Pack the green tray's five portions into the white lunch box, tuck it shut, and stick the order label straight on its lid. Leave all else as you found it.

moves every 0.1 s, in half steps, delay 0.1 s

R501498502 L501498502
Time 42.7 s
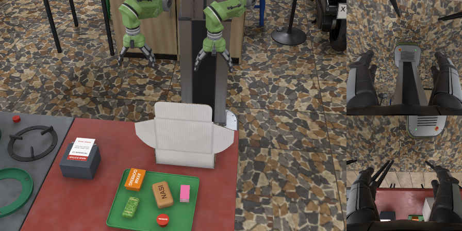C543 R448753613500600500599500489126t518426647i518574647m482574647r482426647e475714682 L531753600500600500401500511126t518574647i518426647m482426647r482574647e569706665

R496502493500496500500t500506500i500494500m500494500r500506500 L508500497500498500500
R489506479500492500500t500512500i500489500m500489500r500511500e492500479 L520502490500496500500
R482514457500484500500t500511500i500489500m500489500r500511500e484498460 L538504478500492500500
R479518437500474500500t500509499i500489499m500489499r500511499e479498445 L557504466500488500500
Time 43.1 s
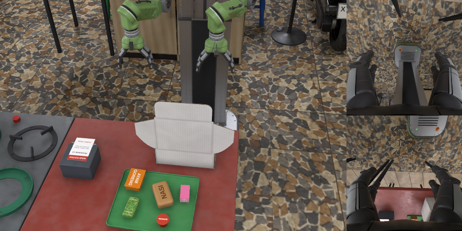C543 R446754610500600500600500493115t518435647i518565647m482565647r482435647e474714679 L534753598500600500400500509126t518574647i518426647m482426647r482574647e569706665

R498520435498468501500t500506500i500489500m500489500r500511500e483502447 L570506458500484500500
R529514446498466501500t500505500i500489500m500489500r500511500e495506465 L579508452500482500500
R567508467498464501500t500506500i500488500m500488500r500512500e507508486 L582508454499480498500e501502487
R593500486498464501500t500507500i500489500m500489500r500511500 L586506459499480498500
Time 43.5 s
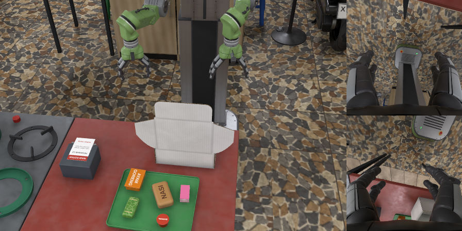C543 R448758597500600501599500516094t518443647i518553647m482553647r482447647e470714669 L549755589499600501400499497126t518574647i518426647m482426647r482574647e570707662

R606498506497464499500t500508500i500489500m500489500r500511500 L590504466497480499500
R607500519499466498500t500508500i500488500m500488500r500512500 L592506472497480499500
R597504537499466498500t500508500i500488500m500488500r500512500 L593508478499480498500
R587508558499464498500t500509500i500488500m500488500r500512500 L595508485499480498500
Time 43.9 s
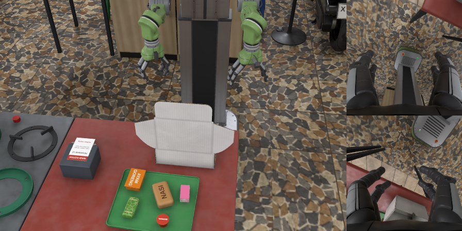C543 R470758599499600500591501541071t518453647i518539647m482539647r482461647e474715672 L568757581499600500402499482126t518574647i518426647m482426647r482574647e572707658

R576512575502466499500t500509500i500495500m500495500r500505500 L594506495499480498500
R568512585502468499500t500511500i500495500m500495500r500505500 L593506507499478498500
R566512588501468497500t500512500i500496500m500496500r500504500 L595504515499480498500
R564512589501466497500t500503500i500493499m500493499r500507499 L594504521499480498500
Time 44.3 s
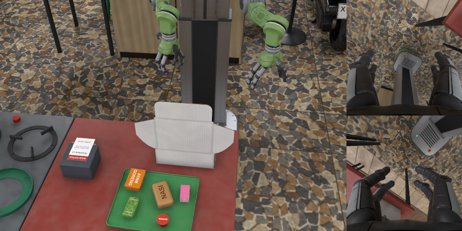C543 R486761614499600499578501563051t518464647i518531647m482531647r482469647e475716686 L588759580499600500406499467126t518574647i518426647m482426647r482574647e576707655

R561510584502468499500t500513496i500477493m500477493r500523493 L588504522501482497500
R559510581502470499500t500503500i500499500m500499500r500501500 L579504520501484497500
R546510565503476498500t500511498i500491497m500491497r500509497 L563504517501488497500
R533508548503482498500t500498502i500511503m500511503r500489503 L542504514499490498500
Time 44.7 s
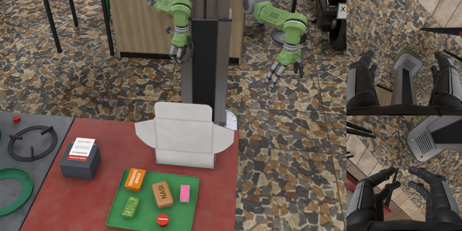C543 R499763631499600499562502579029t518474645i518519645m482519645r482481644e468715699 L607760584499600500411499455126t518574647i518426647m482426647r482574647e579707655

R517504527i500508502m500508502r500492502 L524500508
R506500513t500495501
hold
hold
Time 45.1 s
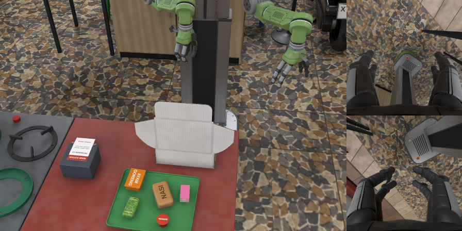C543 R502764636500600500557500582039t518472647i518527647m482527647r482473647e464714701 L611760586500600499412499452126t518574647i518426647m482426647r482574647e580708656

R498500501500498500500
hold
hold
hold
L499498503
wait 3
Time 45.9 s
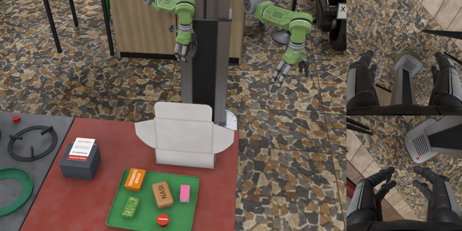C543 R502764636500600500556500583040t518472646i518528647m482528647r482472647e464714701 L611760586500600500412500452126t518574647i518426647m482426647r482574647e580708656

B502499502
B508496506
B517492512
B526487518
R495502492 L493502493 B534483524
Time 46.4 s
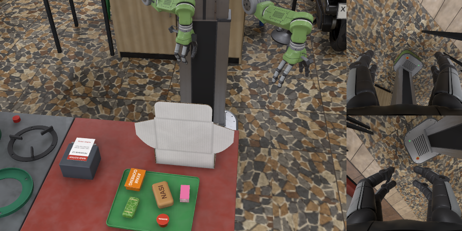C543 R502763633499600500555501583040t518472646i518528647m482528647r482472647e462714697 L612759585500600499413499451126t518574647i518426647m482426647r482574647e579708654

B541480530
B547478534
B552476537
B556474540
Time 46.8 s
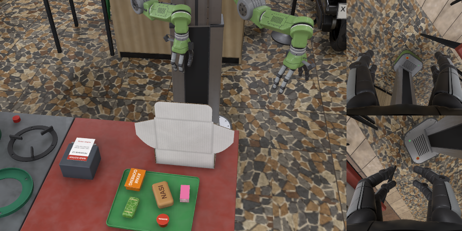C543 R497763615500600500548500588040t518472646i518528647m482528647r482472647e453715676 L610760576500600499417500444126t518574647i518426647m482426647r482574647e573708642

B559473543
B561472544
B561472544
B560472544
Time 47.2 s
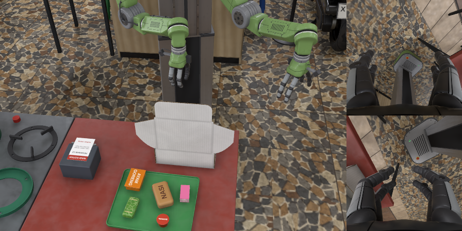C543 R494763588500600500537500593040t518472646i518528647m482528647r482472647e442714643 L611760564500600499425500434126t518574647i518426647m482426647r482574647e566708625

B558473542
B555475539
B550477536
B544479532
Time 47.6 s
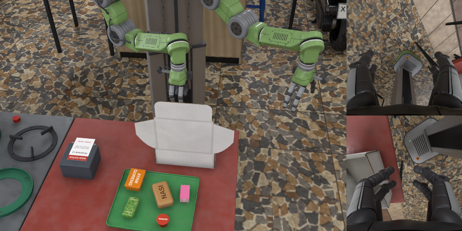C543 R494764560500600500525500597040t518472646i518528647m482528647r482472647e436714609 L613760551500600500434500425126t518574647i518426647m482426647r482574647e561708607

B537482527
B529486522
B521489516
B513493510
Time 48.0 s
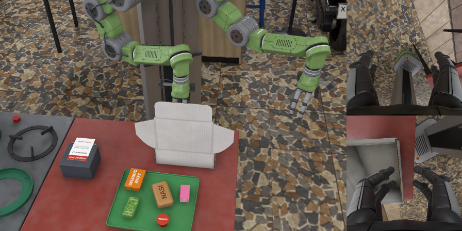C543 R496764543500600500516500599040t518472646i518528647m482528647r482472647e434714587 L616760543500600500440500420126t518574647i518426647m482426647r482574647e558708594

hold
hold
R502500506i500499500m500499500r500501500 B500500500
R500514504t500504500i500494500m500494500r500505500
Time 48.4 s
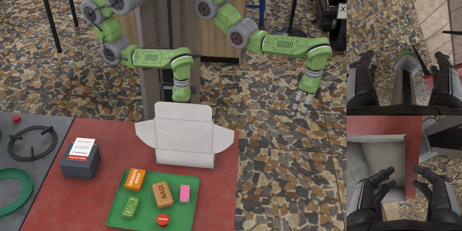C543 R497764539500600500515500599040t518472646i518528647m482528647r482472647e434714582 L616760542500600500442500419126t518574647i518426647m482426647r482574647e558708592

R501530502
R498538501t500504500i500494500m500494500r500505500
R498540501t500504500i500494500m500494500r500506500
R499540503499502498500t500504500i500494500m500494500r500505500
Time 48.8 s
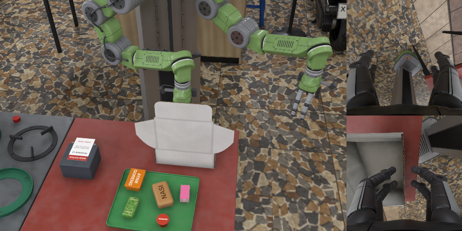C543 R497769540499600500515500599031t518476646i518522647m482522647r482477647e434716582 L617760542500600500442500419126t518574647i518426647m482426647r482574647e558708592

R498538504t500504500i500494500m500494500r500506500
R498534504t500504501i500494500m500494500r500506500
R499528503t500504501i500494500m500494500r500506500
R500518500t500505500i500494500m500494500r500506500
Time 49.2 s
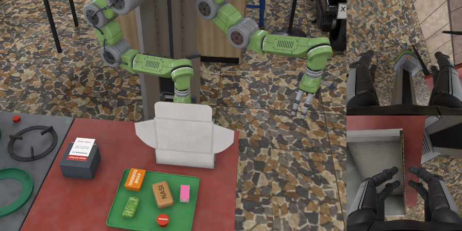C543 R497777540500600500516500599020t518480646i518516647m482516647r482483647e433719582 L617760542500600500442500419126t518574647i518426647m482426647r482574647e558708592

R498506501t500506500i500494500m500494500r500506500
R498500501t500506500i500494500m500494500r500506500
Rt500506500i500494500m500494500r500506500
Rt500506500i500495500m500495500r500503500
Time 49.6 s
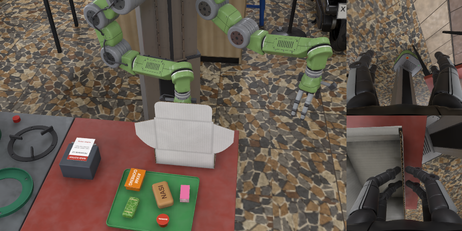C543 R497779540500600500516500599005t518488647i518508647m482508647r482490647e433719582 L617760542500600500442500419126t518574647i518426647m482426647r482574647e558708592

Rt500506499i500498499m500499499r500500499
Rt500502499i500497498m500497498r500504498
Rt500506497i500489495m500489495r500512495
Rt500510494i500482491m500482491r500519491
Rt500514493i500478488m500478488r500522489
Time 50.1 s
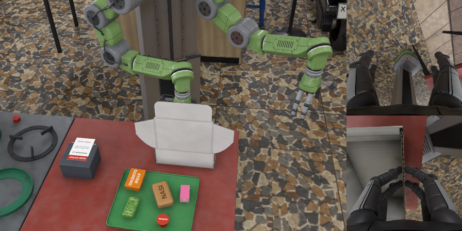C543 R497779540500600500516500599000t518491647i518506647m482506647r482492647e432719582 L617760542500600500442500419126t518574647i518426647m482426647r482574647e558708592

Ri500479489m500479489
hold
hold
R497498502
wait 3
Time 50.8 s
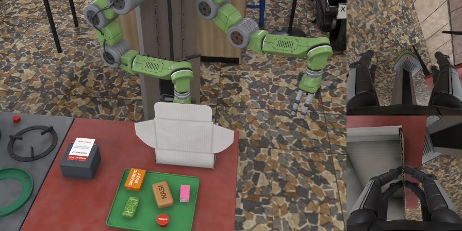C543 R497779540500600500516500599000t518492646i518505646m482506646r482492647e432719582 L617760542500600500442500419126t518574647i518426647m482426647r482574647e558708592

R498500504500492500500
R494500506500484500500
R492500510500476500500
R489500512500468500500
